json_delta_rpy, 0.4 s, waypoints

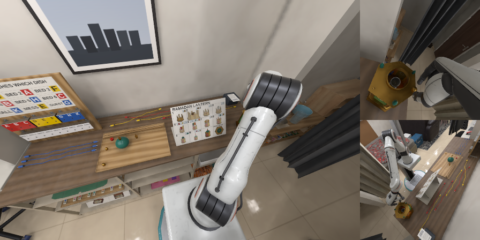R 426 -553 974, -1 0 -100, -36 -93 0, 13, tips 21 42 177, 23 91 178, 8 62 105, -14 57 94, -31 55 84. Base. Head -15 48. Camera 17 134 1597, 65 -17 -74, -26 -97 0

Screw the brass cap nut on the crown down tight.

{"arm": {"position": {"x": 0.8, "y": 1.4, "z": 15.1}, "rotation": {"roll": -0.1, "pitch": -0.5, "yaw": -3.5}, "thumb": {"thumb_x": 0.1, "thumb_y": -0.2, "thumb_z": 0.0}, "index": {"index_x": 0.1, "index_y": 0.3, "index_z": 0.0}, "middle": {"middle_x": -0.7, "middle_y": -0.1, "middle_z": -0.1}, "ring": {"ring_x": -0.1, "ring_y": 0.0, "ring_z": 0.2}, "little": {"little_x": 0.9, "little_y": -0.1, "little_z": -0.5}}, "head": {"pan": -0.1, "tilt": 0.0}}
